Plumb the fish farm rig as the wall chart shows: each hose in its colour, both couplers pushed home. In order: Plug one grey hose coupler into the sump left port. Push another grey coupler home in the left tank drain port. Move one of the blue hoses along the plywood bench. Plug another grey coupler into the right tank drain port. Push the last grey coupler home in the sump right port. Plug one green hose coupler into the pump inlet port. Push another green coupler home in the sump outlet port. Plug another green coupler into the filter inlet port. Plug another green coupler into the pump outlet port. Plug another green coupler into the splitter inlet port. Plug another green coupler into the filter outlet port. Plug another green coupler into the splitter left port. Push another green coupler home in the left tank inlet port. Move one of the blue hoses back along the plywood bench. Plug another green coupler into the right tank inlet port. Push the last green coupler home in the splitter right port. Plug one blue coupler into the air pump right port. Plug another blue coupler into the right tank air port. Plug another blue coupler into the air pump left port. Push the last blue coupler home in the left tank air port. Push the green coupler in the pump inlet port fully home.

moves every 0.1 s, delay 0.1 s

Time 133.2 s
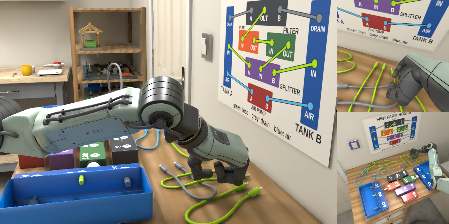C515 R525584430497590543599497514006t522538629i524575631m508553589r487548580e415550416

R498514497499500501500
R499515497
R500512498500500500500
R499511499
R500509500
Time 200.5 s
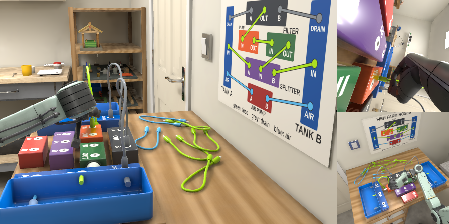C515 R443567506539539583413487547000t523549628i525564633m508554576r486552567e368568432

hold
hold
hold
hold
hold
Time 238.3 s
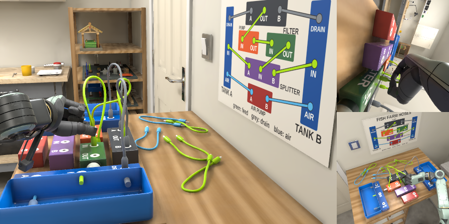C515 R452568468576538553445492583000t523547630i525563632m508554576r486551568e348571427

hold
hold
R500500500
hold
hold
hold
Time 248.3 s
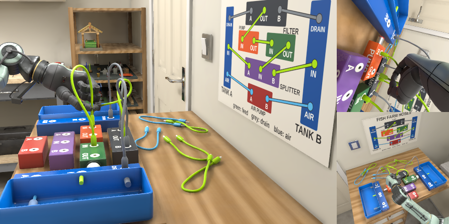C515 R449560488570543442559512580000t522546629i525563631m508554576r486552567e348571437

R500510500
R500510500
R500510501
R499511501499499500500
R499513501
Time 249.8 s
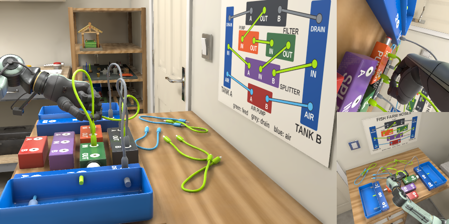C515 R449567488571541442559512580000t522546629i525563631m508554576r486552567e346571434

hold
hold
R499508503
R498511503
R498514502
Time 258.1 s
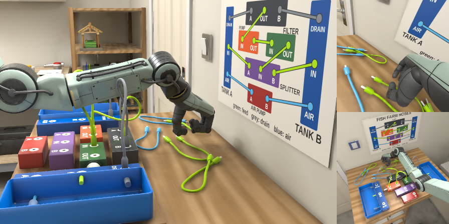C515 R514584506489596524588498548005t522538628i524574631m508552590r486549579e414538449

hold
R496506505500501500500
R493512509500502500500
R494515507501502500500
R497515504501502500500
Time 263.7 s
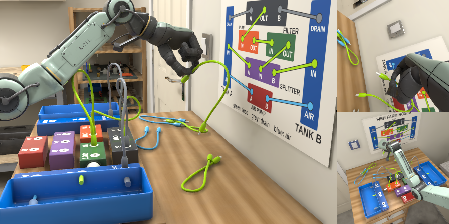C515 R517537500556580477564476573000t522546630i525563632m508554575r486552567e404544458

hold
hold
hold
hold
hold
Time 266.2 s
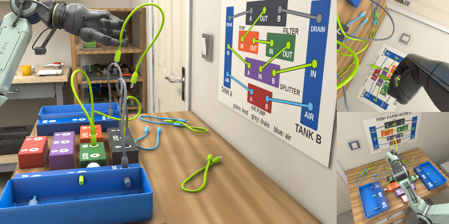C515 R470516482575527439562505578000t523546630i525563632m508554575r486552567e372562457

hold
hold
hold
hold
hold
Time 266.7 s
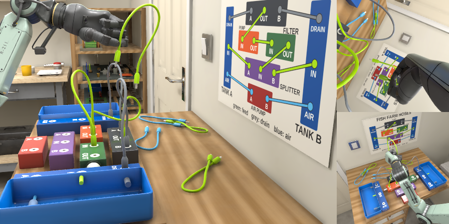C515 R470516482574527439562506578000t523546630i525563632m508554575r486552567e372562457

hold
B493500500
B481500500
B468500500
B458500500
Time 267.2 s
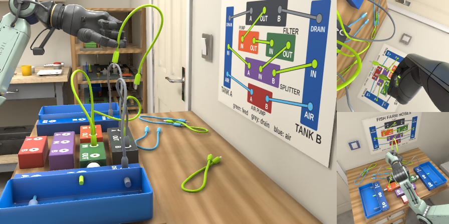C515 R466517481574527439562506578000t523546630i525563632m508554575r486552567e364562456

B452500500
B451500500
B454500500
B460500499
B470500499
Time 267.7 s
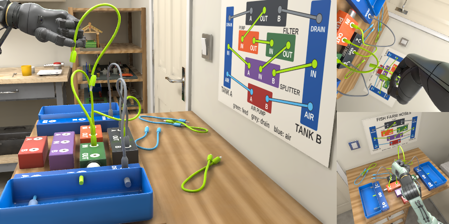C515 R439516475574527439562506578000t523546630i525563632m508554575r486552567e340562450

B484500500
hold
hold
hold
hold
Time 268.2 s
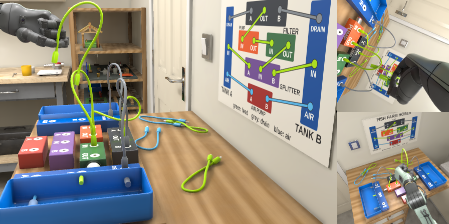C515 R434516474574527439562506578000t523546630i525563632m508554575r486552567e336562449

hold
hold
hold
hold
hold
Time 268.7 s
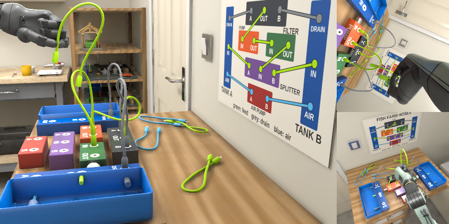C515 R434516474574527439562506578000t523546630i525563632m508554575r486552567e336562449

hold
hold
hold
hold
hold
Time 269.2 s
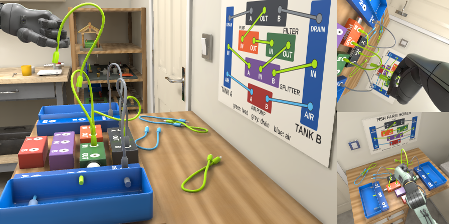C515 R434516474574527439562506578000t523546630i525563632m508554575r486552567e336562449

hold
R499498500500497500500
R500497500501494500500
R500496498501491500500
R500495498502489500500
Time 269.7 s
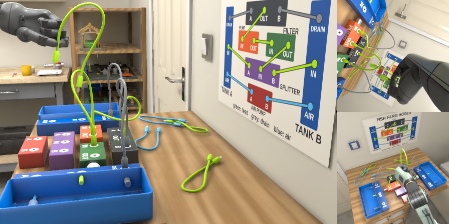C515 R434515474578528444557505582000t523546630i525563632m508554575r486552567e336563447

R501494499502486500500
R502494499502485500500
R503495499502485499500
R503496500502484499500
R503497500502484500500
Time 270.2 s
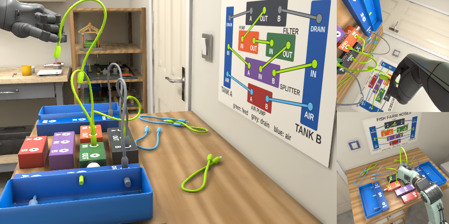C515 R435512475590529468533502594000t523546630i525563632m508554575r486552567e338564439

R504498500502485500500
R503501500502485500500
R502503500502484500500
R501504499502484500500
R501505498503484500500
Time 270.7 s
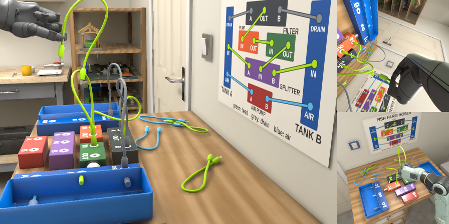C515 R436512476596529498503498600000t523546630i525563632m508554575r486552567e340564431

R500507498503485499500
R500509498503485499500
R499510498503485500500
R498511497503485500500
R497511497503484499500
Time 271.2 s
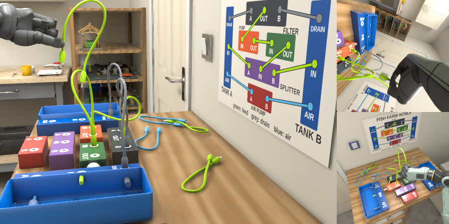C515 R436517476592527527474493596000t523546630i525563632m508554575r486552567e339565424

R497511496504484499500
R498511496504485499500
R499513497503486499500
R499523498503490499500
R500534499502494499500
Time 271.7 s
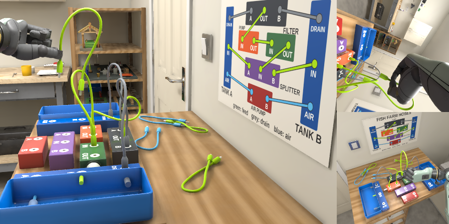C515 R434523475582522554448488584000t523546629i525563632m508554575r486552567e338566419

R500541500
R500545500
R500543500
R500538500
R500533500
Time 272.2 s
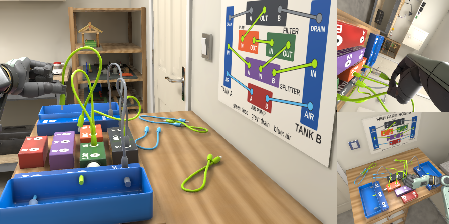C515 R434547475580521557445487582000t523546629i525563632m508554575r486552567e327569419

R500528500
R500523500
R499518500
R499510500
hold
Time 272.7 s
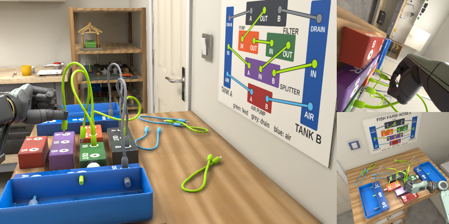C515 R434560475580521557445487582000t523546629i525563632m508554575r486552567e323570419

hold
hold
R500500500499499499500
R499502500498499497500
R499502500497499496500
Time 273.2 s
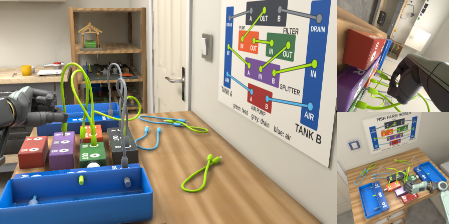C515 R434560475580520557444489582000t523546629i525563632m508554575r486552567e324570419

R498502500497499496500
R499502499498499496500
R499502499498499496500
R499502499498499496500
R499502500498499496500
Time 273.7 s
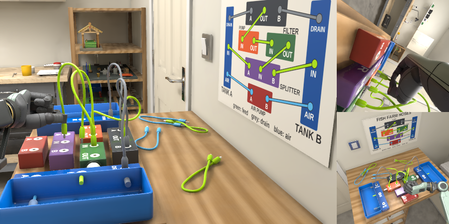C515 R433561475580517558442497581000t523546629i525563632m508554575r486552567e323570419

hold
hold
hold
R500502499501501499500
R499504499502501498500
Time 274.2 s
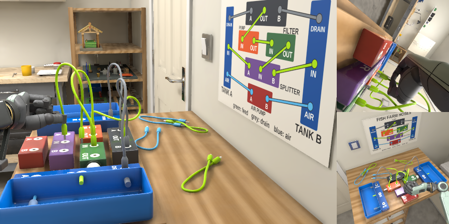C515 R433562475580515558442500581000t523546629i525563632m508554575r486552567e322570419

R499506499
R500507499
R500509500
R500510500
R499512500
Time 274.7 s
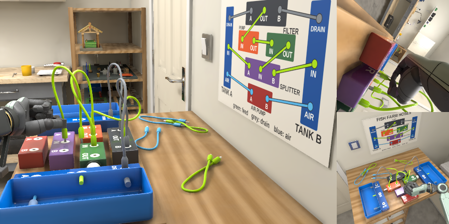C515 R433565475581512558442499582000t523546629i525563632m508554575r486552567e321570419

R500513500
R500515501
R500516501
R501513501
R500510500
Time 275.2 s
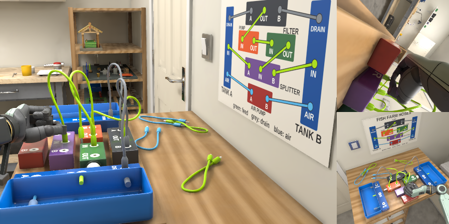C515 R432569475581512558442500581000t523546629i525563632m508554575r486552567e320570419

R500503500
R501498501
R501499501
R500501500
hold
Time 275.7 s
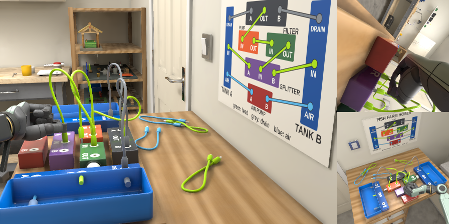C515 R433567475581513557442500582000t523546629i525563632m508554575r486552567e320570419

hold
R500500500
hold
R500501500
hold
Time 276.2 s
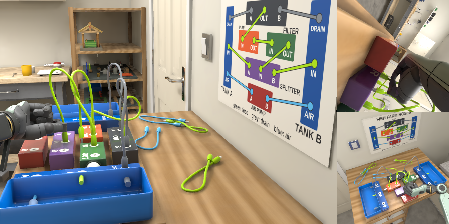C515 R432567475581513557442499582000t523546629i525563632m508554575r486552567e320570419

R500500500
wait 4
R500501500t503522485i505479483m500500502r500499502
R500502500t501510493i502492492m500499506r500498506
Rt500497498i500506497m500499511r500497509
Rt500492500i499510499m500499507r500500508
Rt500491501i499510500r500499507
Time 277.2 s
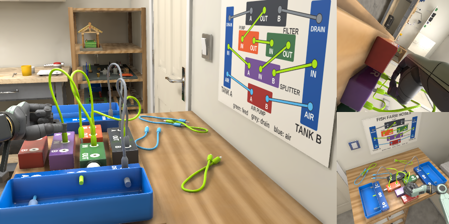C515 R433567475581513557442499582000t523545628i525566629m508552584r486549575e320570419

Rt500494501i499506501m500500503
Rt500499500r500499502
Rm500500503
Rm500500503
R500500499
hold
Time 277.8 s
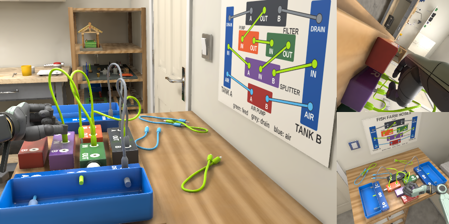C515 R432567475581513557442499582006t522539629i524575631m508552589r487548580e320570419

hold
R497499498
R494498496
R491497493
R488494491
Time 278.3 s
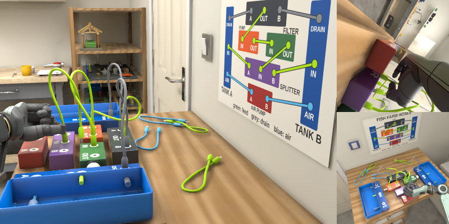C515 R431567473581513558442499581005t523539629i524575631m508552590r487548580e318570419

R488492491501501503500
R491491493502501509500
R497489493504501516500
R502486492506502521500
R505483491507503523500
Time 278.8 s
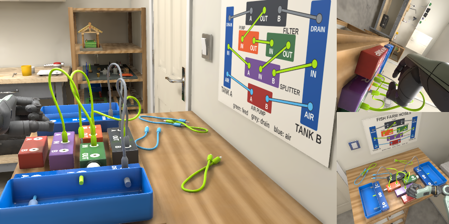C515 R426562469578525557445485582005t523539629i524575631m508552590r487548580e318570418

R507481490507503524500
R507480489508503524500
R507479488508503524500
R508479487508503524500
R509478488508504524500
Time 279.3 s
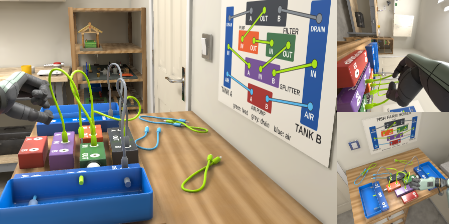C515 R429552462564550558465452580005t523539629i524575631m508552590r487548580e330568415

R510479491508504523500
R511479493508504523500
R512480495508505524500
R512481498507506523500
R513483501507507523500
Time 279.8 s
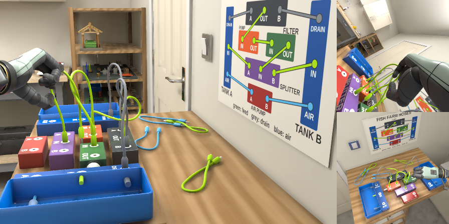C515 R434541458542566563500431573005t523539629i524575631m508552590r487548580e342564413

R513484503507507523500
R513485504507507523500
R512487505507508523500
R511489504507508523500
R510489502507508522500
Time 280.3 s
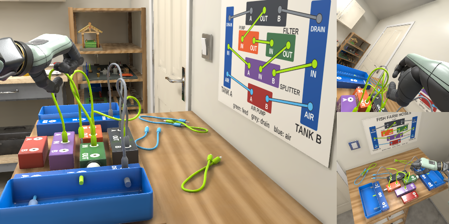C515 R440533460519571568541432560005t523539629i524575631m508552590r487548580e351560412

R507491500506507520500
R505495499505506517500
R502501502503504512500
R497507508501502505500
R496507508
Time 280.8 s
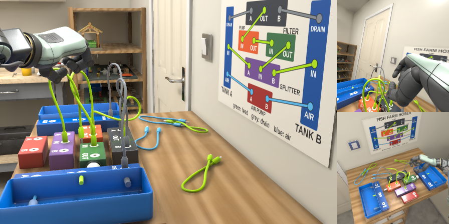C515 R443531461504568573567444549005t523539629i524575631m508552590r487548580e353559413

R498503504
hold
hold
R498505504501500500500
R495510509
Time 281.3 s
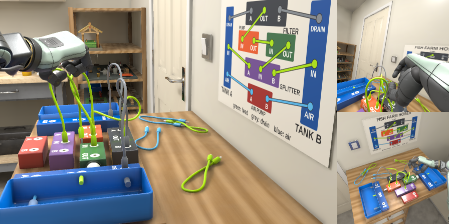C515 R442533463504568573567444549005t523539629i524575631m508552590r487548580e351560414

R494509512
R495505511
R497503506
hold
hold
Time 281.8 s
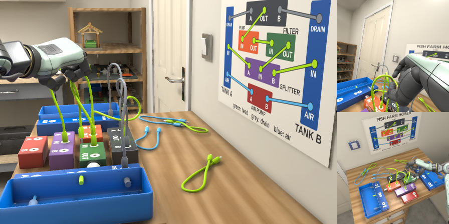C515 R439536468504568573567444548005t523539629i524575631m508552590r487548580e348562416

hold
Rt500501500i500498500
Rt500504500i501495500
hold
Rt500503500i501495500
Rt499503500i500495500
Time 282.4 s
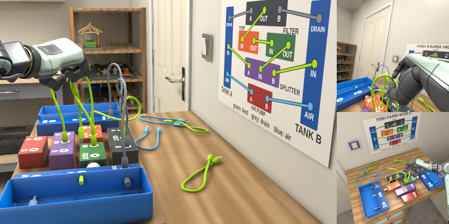C515 R440536468504568573567444548001t523542629i525571631m508552590r487548580e348562416

Rt500503500i500495500
Rt500503500i500495500
Rt500504500i501495500
Rt500505500i501495499
Rt500506499i501494498
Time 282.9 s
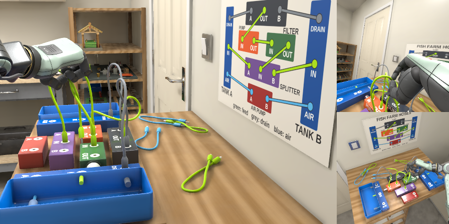C515 R440536468504568573567444548000t522545630i525565632m508552590r487548580e348562416

Rt500506496i501493496m500500499r500500499
Rt502515490i503484489m500500497r500500497
Rt503524484i505477483m500499496r500500496
Rt504526482i506476481m500500496r500500496
Rm500500496r500500497
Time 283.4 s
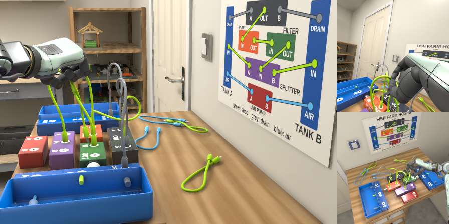C515 R440536468504568573567444548000t522546630i525563632m508552586r487548576e348562416

Rm500500496r500500497
Rm500500496r500501497
Rm500500496r500501497
Rm500500496r500501497
Rm500500497r500501497
